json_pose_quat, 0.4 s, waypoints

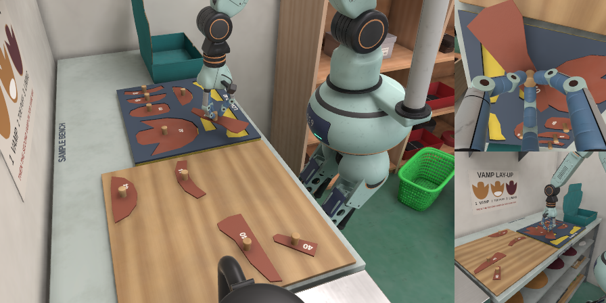R 410 10 88, 1 -3 -100, 96 -27 2, 11, tips 0 -14 145, 12 7 145, -11 6 145. Base. Camera 639 910 621, -23 -78 -59, -96 29 -1
{"arm": {"position": [0.410, 0.010, 0.088], "rotation": [0.014, 0.797, 0.604, -0.003], "gripper": 0.011, "thumb": [0.000, -0.014, 0.145], "index": [0.012, 0.007, 0.145], "middle": [-0.011, 0.006, 0.145]}, "base": [0.000, 0.000, 0.000]}

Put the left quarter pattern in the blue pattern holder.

{"arm": {"position": [0.366, -0.034, 0.083], "rotation": [0.011, 0.930, 0.368, -0.010], "gripper": 0.000, "thumb": [0.000, 0.003, 0.135], "index": [-0.008, -0.006, 0.131], "middle": [0.009, -0.007, 0.131]}}
